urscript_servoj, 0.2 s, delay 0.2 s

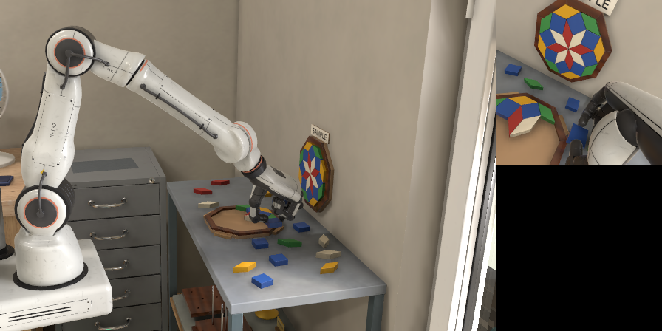R joints 15 6 119 34 27 -44, 625 -52 44, 3 21 -98, 99 -11 1, 15, tips 24 39 155, 25 90 156, 9 62 90, -14 59 80, -31 59 73. Torso joints 413. Base. Camera -21 -1311 618, 39 87 -28, 92 -40 3
servoj([0.2571, 0.1134, 2.0757, 0.5877, 0.4654, -0.7723])
rq_move(226)
set_thumb([0.024, 0.039, 0.155])
set_index([0.025, 0.090, 0.156])
set_middle([0.009, 0.062, 0.090])
set_ring([-0.014, 0.059, 0.080])
set_little([-0.031, 0.059, 0.073])
set_torso([0.413])
set_base([0.000, 0.000, 0.0000])

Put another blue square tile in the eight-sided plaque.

servoj([0.1077, 0.0796, 2.1299, 0.4501, 0.3538, -0.4510])
rq_move(254)
set_thumb([0.025, 0.044, 0.152])
set_index([0.026, 0.084, 0.154])
set_middle([0.009, 0.063, 0.089])
set_ring([-0.014, 0.062, 0.079])
set_little([-0.031, 0.059, 0.072])
set_base([0.000, 0.000, 0.0002])
